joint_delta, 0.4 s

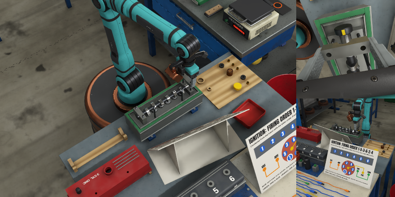R joints -7 -13 105 0 88 100, 520 56 185, 0 0 -100, 100 -5 0, 79. Camera 1324 -681 1553, -49 31 -81, 61 79 -7

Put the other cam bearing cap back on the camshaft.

R499500506500494501490
